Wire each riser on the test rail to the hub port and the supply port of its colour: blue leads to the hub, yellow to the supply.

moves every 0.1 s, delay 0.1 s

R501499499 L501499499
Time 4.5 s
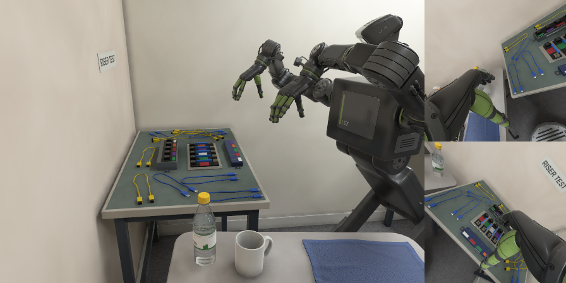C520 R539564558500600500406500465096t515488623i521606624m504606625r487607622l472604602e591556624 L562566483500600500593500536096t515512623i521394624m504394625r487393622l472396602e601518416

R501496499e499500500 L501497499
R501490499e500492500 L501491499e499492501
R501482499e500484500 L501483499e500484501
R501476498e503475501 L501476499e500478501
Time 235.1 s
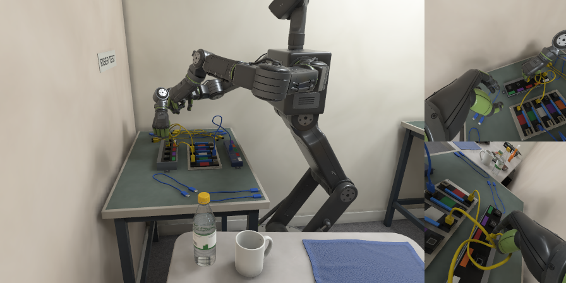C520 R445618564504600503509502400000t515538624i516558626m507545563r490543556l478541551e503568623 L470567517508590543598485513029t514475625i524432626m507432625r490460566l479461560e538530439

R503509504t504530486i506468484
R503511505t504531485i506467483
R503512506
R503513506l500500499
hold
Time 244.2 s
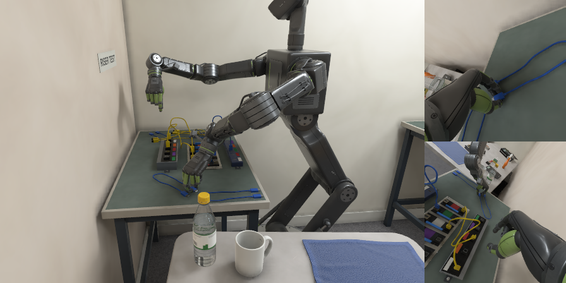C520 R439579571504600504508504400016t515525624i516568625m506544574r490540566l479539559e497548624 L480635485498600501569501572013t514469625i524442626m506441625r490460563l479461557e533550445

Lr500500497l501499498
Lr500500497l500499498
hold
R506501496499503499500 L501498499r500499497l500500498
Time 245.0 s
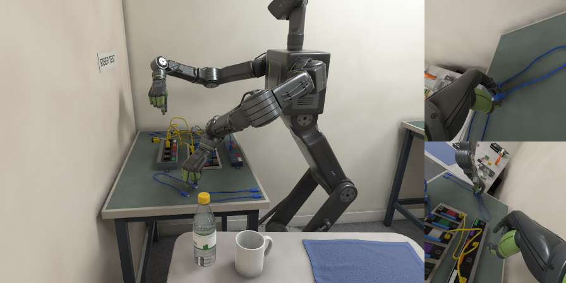C520 R447583563510599499488501401016t515525624i516568625m506544574r490540566l479539559e500557631 L479627484497600501570502571012t514469625i524442626m506441625r490459557l478459552e535546443

R534514471496524493500 L498451492502508502500
R534515471497525493500 L497450489502509503500e523471480
R534515470497525493500 L497449488502509503500t501484495r499499499l500499499
R534516470496525493500 L497449488502510502500
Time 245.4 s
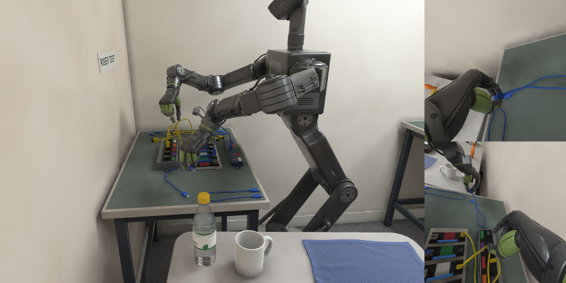C520 R462590550516598489453498412016t515525624i516568625m506544574r490540566l479539559e505567636 L478606480494600504578502562012t514469625i524442626m506441625r490458556l478458551e545535435

R534516470496525493500 L496449488502510502500
R532515473496523493500 L496449488502509503500
R527512477497520494500 L497449489502509503500
R522509482498516495500 L497449491502510503500
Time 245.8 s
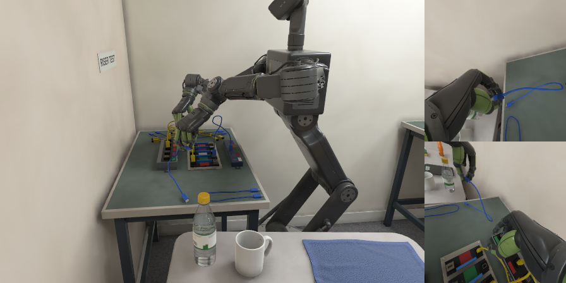C520 R475596537519595478427499432016t515525624i516568625m506544574r490540566l479539559e509575633 L476584475491599508586504550012t513468625i524442626m506440625r490458556l478458551e556528429

R517507486498512496500 L497449492503510503500
R510505492498508498500 L498448493502509503500e517488495
L498448494502509502500e511487498
R501499501500501500500 L498447495502510502500e510489498
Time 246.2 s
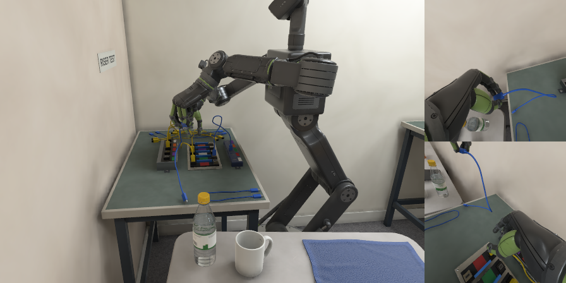C520 R480598532519594472419500442016t515525624i516568625m506544574r490540566l479539559e511579631 L475562471488598513592506538012t513468625i524442626m506440625r490458556l478458551e564523427

L499448495502510503500e507490500
L500448496502508503500
L500448497502507502500
L500450499501505501500
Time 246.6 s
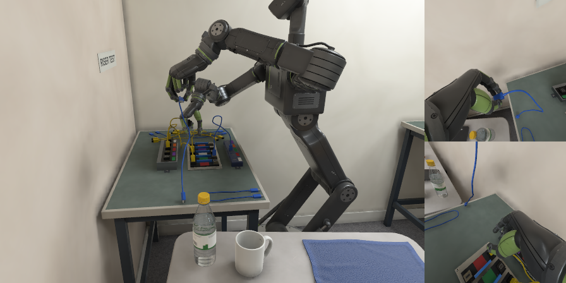C520 R480599533520594473419500442016t515525624i516568625m506544574r490540566l479539559e511579631 L474540469487597518596508526012t513468625i524442626m506440625r490458556l478458551e565519427

L500451500
L500457501
L501465502
L505474506
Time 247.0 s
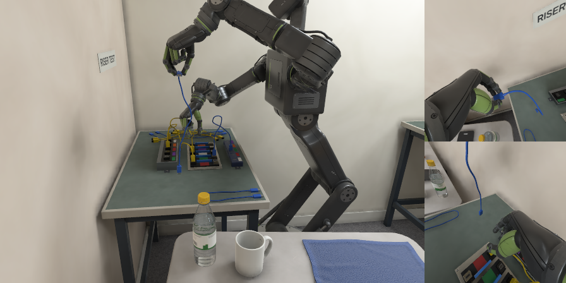C520 R480599533520594473419500442016t515525624i516568625m506544574r490540566l479539559e511579631 L474522469487597519597508524012t513468625i524442626m506440625r490458556l478458551e562513430

L511479515
L515483522
L517485524e500488504
L517488524t503485496i499509497r500499500
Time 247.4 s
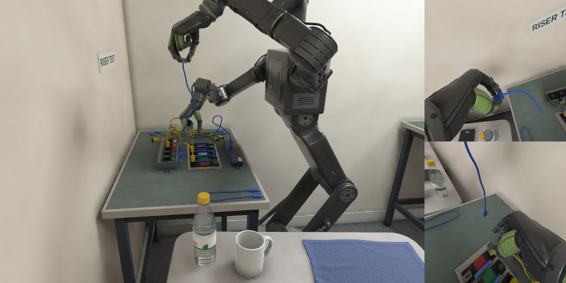C520 R480599533520594473419500442016t515525624i516568625m506544574r490540566l479539559e511579631 L479515476487597519597508524012t513468625i524442626m506440625r490458556l478458551e561508432

L516490524
L516493523
R501499501 L516494523
L516495524
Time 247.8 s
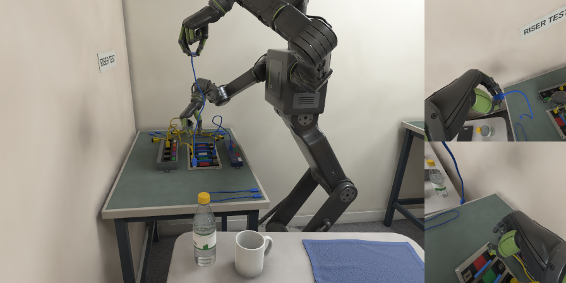C520 R480599533520594473419500442016t515525624i516568625m506544574r490540566l479539559e511578631 L485512486487597519597508525012t514469625i524442626m506440625r490457556l478458551e561505433

L516497524
L516498523
L516498522
L513499518
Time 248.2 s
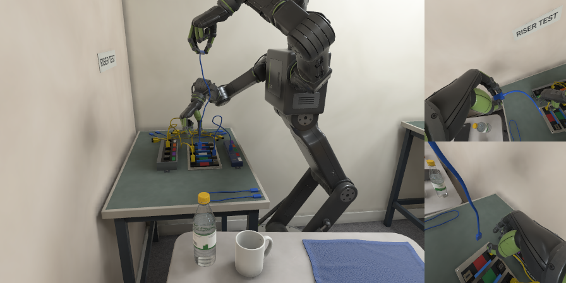C520 R480599533520594473419500442016t515525624i516568625m506544574r490540566l479539559e511578631 L492511495487597519597508525012t514469625i524442626m506440625r490457556l478458551e559502435

L507499510
L503499504
hold
hold
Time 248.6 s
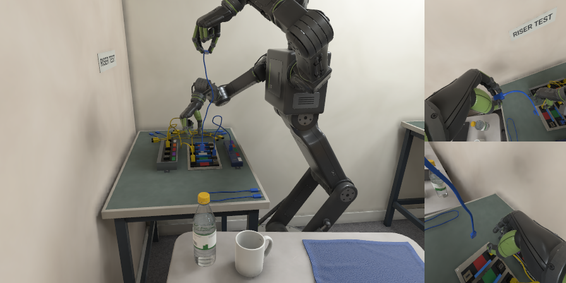C520 R480599533520594473419500442016t515525624i516568625m506544574r490540566l479539559e511578631 L493511498487597519597508524012t514469625i524442626m506440625r490457556l478458551e559501436

hold
hold
hold
hold
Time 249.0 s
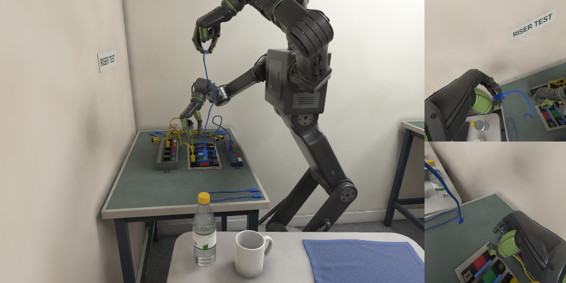C520 R480599533520594473419500442016t515525624i516568625m506544574r490540566l479539559e511578631 L493511498487597519597508524012t514469625i524442626m506440625r490457556l478458551e559501436

hold
hold
hold
hold
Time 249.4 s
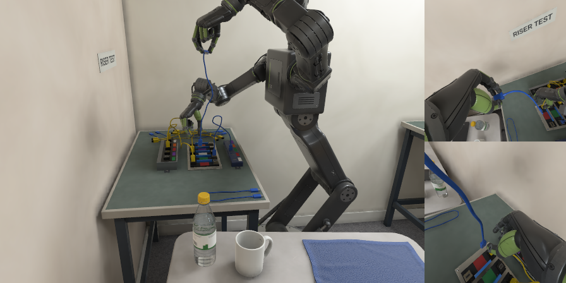C520 R480599533520594473419500442016t515525624i516568625m506544574r490540566l479539559e511578631 L493511498487597519597508524012t514469625i524442626m506440625r490457556l478458551e559501436

hold
hold
hold
hold
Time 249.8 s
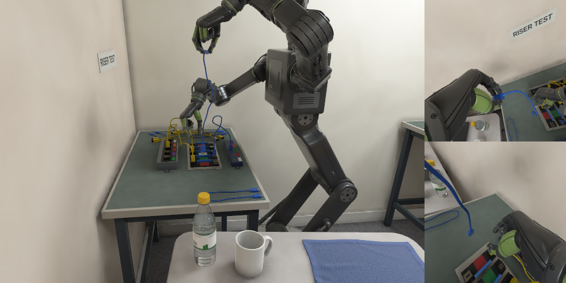C520 R480599533520594473419500442016t515525624i516568625m506544574r490540566l479539559e511578631 L493511498487597519597508524012t514469625i524442626m506440625r490457556l478458551e559501436

hold
hold
hold
hold
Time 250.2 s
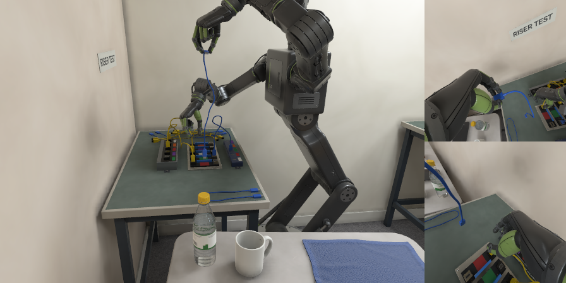C520 R480599533520594473419500442016t515525624i516568625m506544574r490540566l479539559e511578631 L493511498487597519597508524012t514469625i524442626m506440625r490457556l478458551e559501436

hold
hold
hold
hold
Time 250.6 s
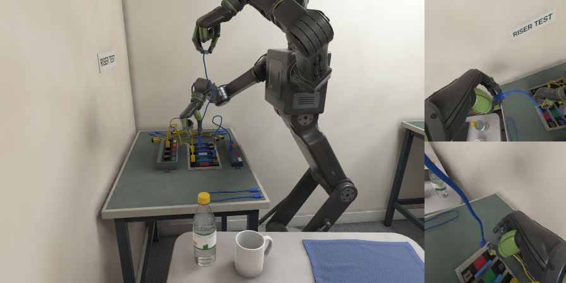C520 R480599533520594473419500442016t515525624i516568625m506544574r490540566l479539559e511578631 L493511498487597519597508524012t514469625i524442626m506440625r490457556l478458551e559501436

hold
hold
hold
Lt503484495
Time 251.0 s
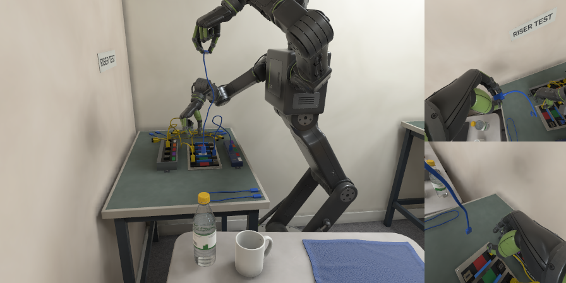C520 R480599533520594473419500442016t515525624i516568625m506544574r490540566l479539559e511578631 L493511498487597519597508524012t514469625i524442626m506440625r490457556l478458551e559501436

hold
hold
hold
hold
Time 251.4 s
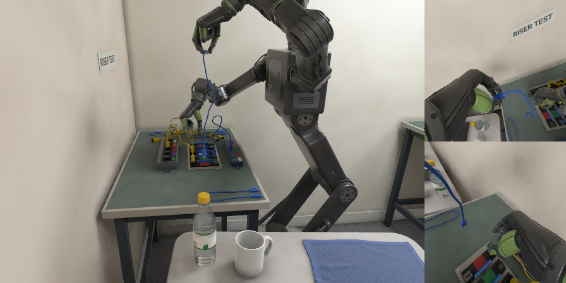C520 R480599533520594473419500442016t515525624i516568625m506544574r490540566l479539559e511578631 L493511498487597519597508524012t514468625i525442626m506440625r490457556l478458551e559501436

hold
hold
hold
hold
